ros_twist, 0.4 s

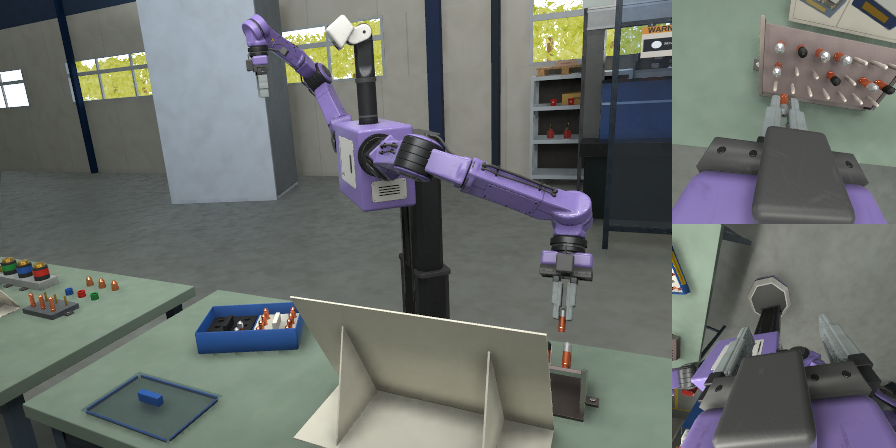R 352 -234 1442, 0 0 -100, 0 -100 0, 94. L -116 776 985, 31 38 -87, 75 -66 -1, 13. Base. Camera 482 1618 1478, -17 -95 -27, -98 20 -8

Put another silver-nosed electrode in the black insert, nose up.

right_twist: {linear: {x: 0.000, y: 0.000, z: 0.000}, angular: {x: 0.00, y: 0.00, z: 0.00}}
right_gripper: {position: 0.094}
left_twist: {linear: {x: 0.205, y: -0.096, z: 0.061}, angular: {x: -0.05, y: 0.15, z: -0.31}}
left_gripper: {position: 0.000}
cmd_vel: {linear: {x: 0.000, y: 0.000}, angular: {z: 0.000}}
